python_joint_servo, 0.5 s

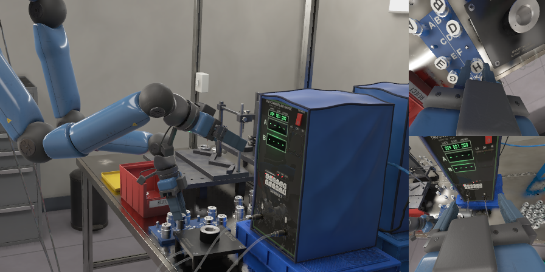R joints 4 30 90 44 -76 -43, 721 -107 398, 60 64 -49, 73 -69 0, 94. L joints -9 7 86 -2 -75 6, 542 149 81, 30 -2 -95, -6 -100 0, 29. Torso joints 769. Base. Camera 925 -1306 707, -21 95 -24, 97 22 4
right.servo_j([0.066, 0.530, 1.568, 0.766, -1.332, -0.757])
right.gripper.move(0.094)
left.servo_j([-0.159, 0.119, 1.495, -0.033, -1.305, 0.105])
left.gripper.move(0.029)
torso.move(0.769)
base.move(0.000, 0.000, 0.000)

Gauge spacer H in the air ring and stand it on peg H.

right.servo_j([0.066, 0.530, 1.569, 0.766, -1.332, -0.756])
left.servo_j([-0.159, 0.121, 1.458, -0.033, -1.270, 0.106])
left.gripper.move(0.000)
